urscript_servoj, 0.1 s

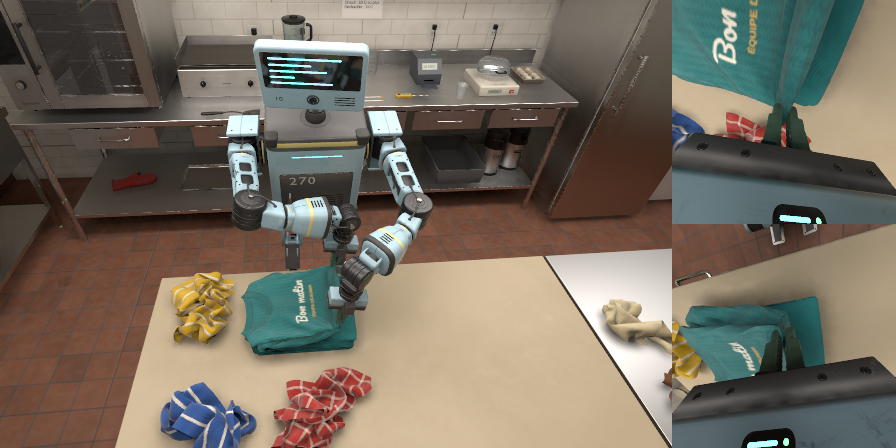R joints 104 -1 -102 98 88 -89 99, 345 43 950, 1 -19 -98, -1 98 -19, 7. L joints 95 12 -87 62 -92 78 -131, 576 36 953, 1 -19 -98, 1 98 -19, 8. Torso joints 489. Base. Camera 1310 -87 2004, -74 10 -67, 11 99 3
servoj([1.8090, -0.0112, -1.7888, 1.7123, 1.5446, -1.5468, 1.7199]) # right
rq_move(239) # right
servoj([1.6574, 0.2093, -1.5172, 1.0839, -1.5994, 1.3625, -2.2880]) # left
rq_move(237) # left
set_torso([0.489])
set_base([0.000, 0.000, 0.0000])

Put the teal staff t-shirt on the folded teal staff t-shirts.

servoj([1.7887, -0.0827, -1.8120, 1.6285, 1.5452, -1.5684, 1.7102]) # right
rq_move(245) # right
servoj([1.6224, 0.2658, -1.5016, 1.1230, -1.5949, 1.3129, -2.3155]) # left
rq_move(242) # left
set_base([0.000, 0.000, -0.0001])
